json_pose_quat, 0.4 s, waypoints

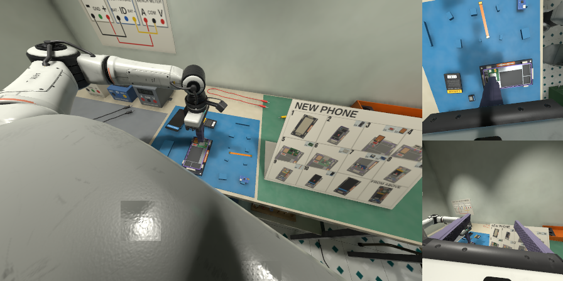R 315 -279 470, 69 72 -7, 67 -67 -31, 128. L 398 282 55, 0 -2 -100, -93 -36 1, 0. Base. Head 35 53. Camera 130 42 523, 49 34 -80, 58 -82 0
{"right": {"position": [0.315, -0.279, 0.470], "rotation": [0.365, -0.709, -0.178, -0.576], "gripper": 0.128}, "left": {"position": [0.398, 0.282, 0.055], "rotation": [0.009, 0.823, -0.568, 0.005], "gripper": 0.000}, "base": [0.000, 0.000, 0.000], "head": [0.613, 0.933]}

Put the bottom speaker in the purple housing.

{"right": {"position": [0.314, -0.279, 0.470]}, "left": {"position": [0.458, 0.375, 0.048], "rotation": [0.070, 0.815, -0.567, 0.101], "gripper": 0.031}, "head": [0.611, 0.932]}
